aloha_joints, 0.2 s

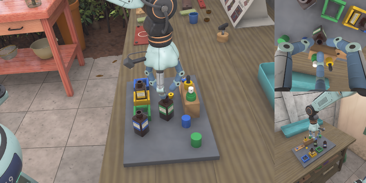R joints -30 29 86 -5 56 -62, 463 275 944, 0 1 -100, -8 100 1, 31, tips 0 -24 147, 20 12 146, -20 12 147. Torso joints 238. Camera 624 -333 1423, -30 74 -60, 95 28 -12
[-0.525, 0.510, 1.504, -0.091, 0.984, -1.084, 0.22, 0.000, -0.024, 0.147, 0.020, 0.012, 0.146, -0.020, 0.012, 0.147, 0.238]

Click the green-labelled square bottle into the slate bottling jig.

[-0.524, 0.514, 1.504, -0.093, 0.979, -1.085, 0.22, 0.000, -0.024, 0.147, 0.021, 0.012, 0.146, -0.021, 0.012, 0.147, 0.238]
